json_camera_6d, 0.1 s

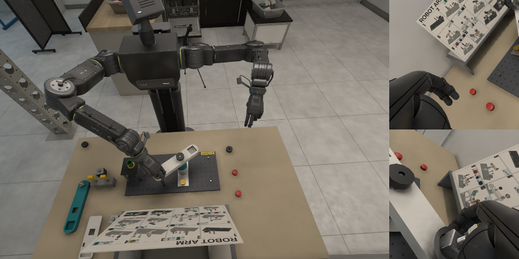R -161 185 770, 1 60 80, 80 47 -37, 42, tips 13 11 104, 20 66 105, 5 65 105, -9 36 47, -18 35 43. L 232 -46 776, 4 58 81, 20 -80 57, 51, tips 13 -8 105, 20 -71 105, 5 -71 105, -8 -34 55, -18 -33 50. Base. Camera 899, -3 -58 -81
{"right": {"position": [-0.161, 0.185, 0.770], "rotation": [0.599, -0.645, 0.475, 0.801, 0.475, -0.365], "gripper": 0.042, "thumb": [0.013, 0.011, 0.104], "index": [0.020, 0.066, 0.105], "middle": [0.005, 0.065, 0.105], "ring": [-0.009, 0.036, 0.047], "little": [-0.018, 0.035, 0.043]}, "left": {"position": [0.232, -0.046, 0.776], "rotation": [-0.980, -0.140, 0.144, 0.198, -0.799, 0.568], "gripper": 0.051, "thumb": [0.013, -0.008, 0.105], "index": [0.020, -0.071, 0.105], "middle": [0.005, -0.071, 0.105], "ring": [-0.008, -0.034, 0.055], "little": [-0.018, -0.033, 0.050]}, "base": [0.000, 0.000, 0.000]}

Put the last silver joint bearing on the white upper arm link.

{"right": {"position": [-0.162, 0.187, 0.773], "rotation": [0.600, -0.644, 0.475, 0.800, 0.475, -0.367], "gripper": 0.027, "thumb": [0.014, 0.033, 0.100], "index": [0.019, 0.056, 0.103], "middle": [0.005, 0.054, 0.102], "ring": [-0.009, 0.036, 0.047], "little": [-0.018, 0.035, 0.044]}, "left": {"position": [0.232, -0.046, 0.776], "rotation": [-0.980, -0.140, 0.144, 0.198, -0.799, 0.568], "gripper": 0.051, "thumb": [0.013, -0.008, 0.105], "index": [0.020, -0.072, 0.105], "middle": [0.005, -0.071, 0.105], "ring": [-0.008, -0.034, 0.055], "little": [-0.018, -0.033, 0.050]}, "base": [0.000, 0.000, 0.000]}
